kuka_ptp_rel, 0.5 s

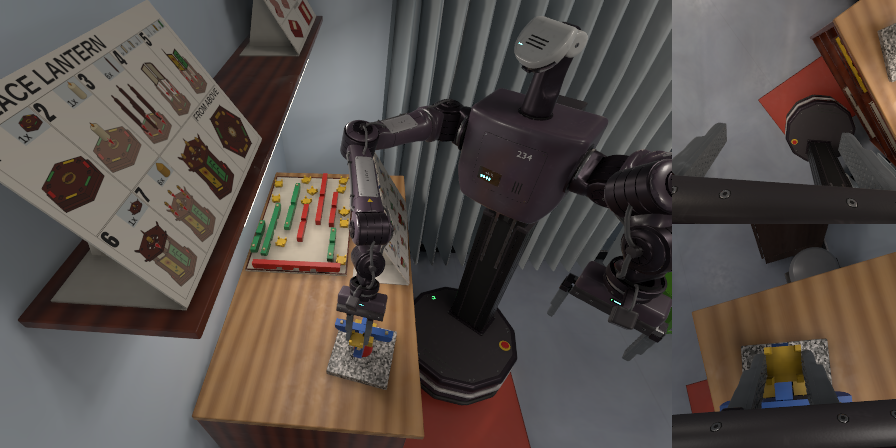R joints 95 20 -104 73 -57 -2 -64, 642 -59 990, 37 20 -91, 47 -88 0, 34. L joints 158 37 -148 95 -83 48 124, 458 306 1233, 0 1 -100, 0 -100 -1, 110. Torso joints 769. Base. Camera 981 235 1806, -50 -52 -69, -70 71 -3

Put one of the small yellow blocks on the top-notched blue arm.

R: PTP_REL {A1 -0.93, A2 -1.35, A3 -0.27, A4 -1.30, A5 0.70, A6 -0.39, A7 0.01}
R: GRIP(0.0)
L: PTP_REL {A1 0.00, A2 0.03, A3 -0.05, A4 -0.02, A5 0.01, A6 -0.01, A7 -0.06}
